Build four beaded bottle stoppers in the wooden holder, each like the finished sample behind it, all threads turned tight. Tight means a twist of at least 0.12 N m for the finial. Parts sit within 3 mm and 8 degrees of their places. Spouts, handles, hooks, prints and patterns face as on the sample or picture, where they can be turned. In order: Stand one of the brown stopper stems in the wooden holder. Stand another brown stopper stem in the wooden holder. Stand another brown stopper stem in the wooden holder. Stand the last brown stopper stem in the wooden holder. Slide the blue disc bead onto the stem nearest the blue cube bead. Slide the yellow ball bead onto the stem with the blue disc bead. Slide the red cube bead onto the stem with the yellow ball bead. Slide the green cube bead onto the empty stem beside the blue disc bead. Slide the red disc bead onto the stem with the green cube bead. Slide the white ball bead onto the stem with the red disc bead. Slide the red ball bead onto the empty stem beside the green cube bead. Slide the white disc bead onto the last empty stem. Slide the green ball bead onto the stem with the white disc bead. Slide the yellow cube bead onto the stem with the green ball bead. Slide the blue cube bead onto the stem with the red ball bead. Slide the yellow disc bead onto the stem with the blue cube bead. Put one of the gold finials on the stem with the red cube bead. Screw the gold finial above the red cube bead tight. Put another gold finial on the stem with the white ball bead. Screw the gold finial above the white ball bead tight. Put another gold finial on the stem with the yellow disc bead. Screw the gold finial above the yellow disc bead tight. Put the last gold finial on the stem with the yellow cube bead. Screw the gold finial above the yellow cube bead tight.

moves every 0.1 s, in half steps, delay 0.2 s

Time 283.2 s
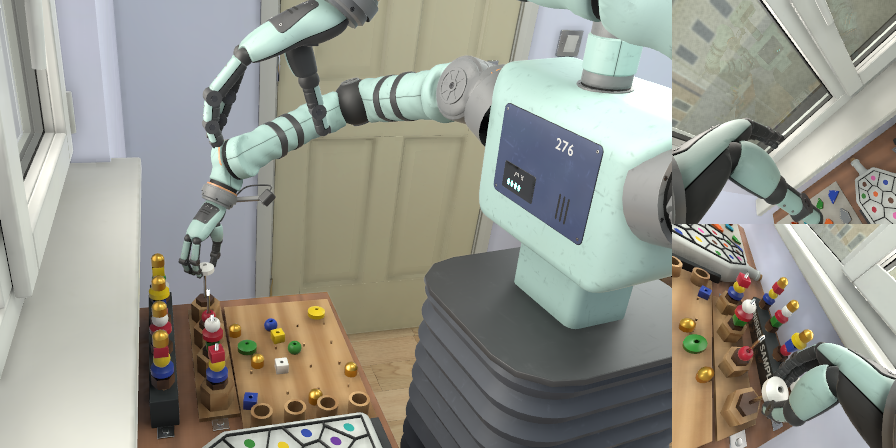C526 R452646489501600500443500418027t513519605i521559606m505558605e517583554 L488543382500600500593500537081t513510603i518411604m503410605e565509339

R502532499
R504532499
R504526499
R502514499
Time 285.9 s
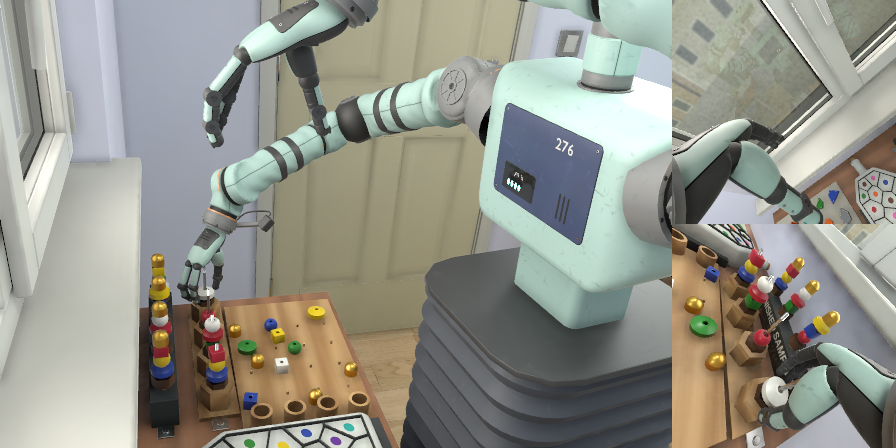C526 R452658489501600500443500418043t513512605i520568606m505567605e518590551 L488543382500600500593500537081t513510603i518411604m503410605e565509339

R549476476500518500500e519496517
R569500466500528500500e532524512
R580524459500532500500e542552501
R580542459500532500500
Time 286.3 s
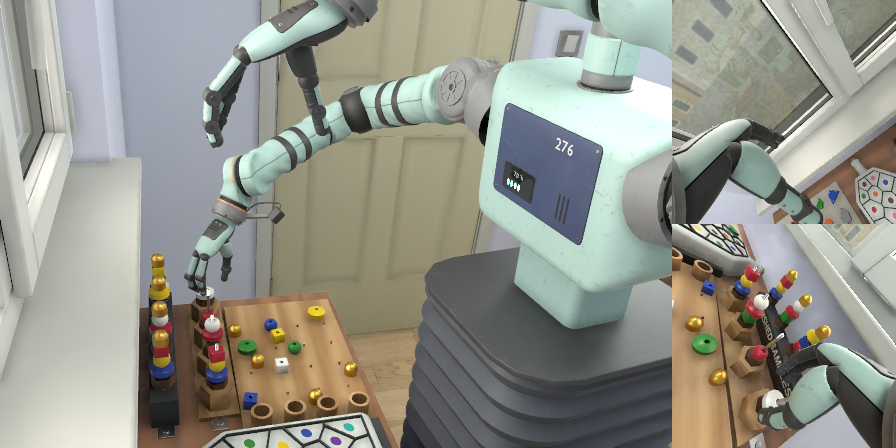C526 R457652486501600500436501423043t513512605i520568606m505567605e520587555 L488543382500600500593500537081t513510603i518411604m503410605e565509339

R580544459500532500500
R584530458500534500500
R584514458501534502500
R580502459501532502500
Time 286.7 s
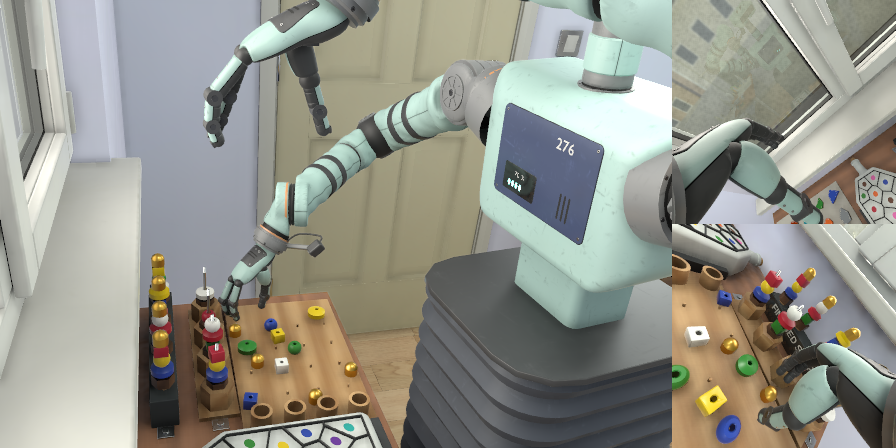C526 R477661476501600500418501443043t513512605i520568606m505567605e535606551 L488543382500600500593500537081t513510603i518411604m503410605e565509339

R565496467500528500500
R545496477500518500500
R525498487500510500500
hold
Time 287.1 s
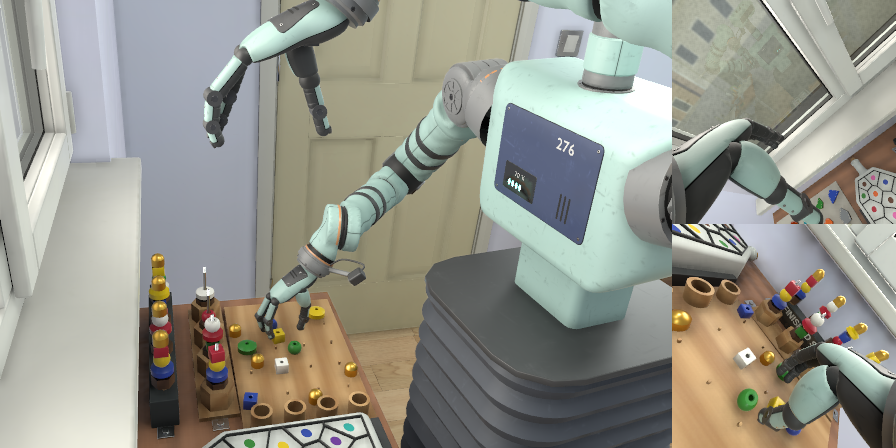C526 R491662469500600500408500462043t513512605i520568606m505567605e546617545 L488543382500600500593500537081t513510603i518411604m503410605e565509339

R504498499
hold
hold
R502510501t500502500i500498500m500498500
